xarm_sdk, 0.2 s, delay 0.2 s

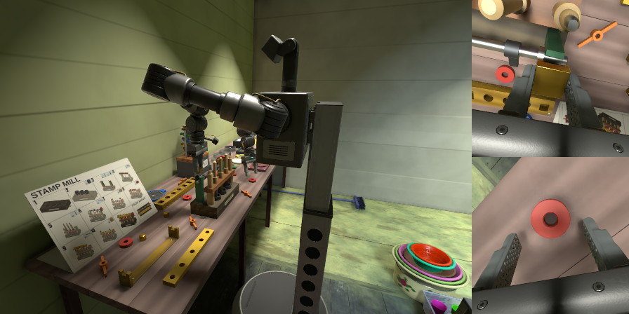R 306 -350 55, -18 10 -98, 49 87 0, 69. L 421 123 231, 0 0 -100, -1 100 0, 33. Base. Camera -98 996 591, 34 -89 -29, -93 -36 1
right.set_servo_cartesian([305.5, -349.7, 54.6, -179.8, -11.8, 150.9])
right.set_gripper_position(535)
left.set_servo_cartesian([421.4, 123.0, 231.0, 179.8, 0.0, -179.4])
left.set_gripper_position(257)
base.move(0.0, 0.0, 0.0)

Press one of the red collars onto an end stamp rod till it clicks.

right.set_servo_cartesian([305.1, -348.8, 54.5, -179.8, -11.8, 150.8])
left.set_servo_cartesian([421.3, 124.2, 228.8, 180.0, 0.1, -179.3])
left.set_gripper_position(165)
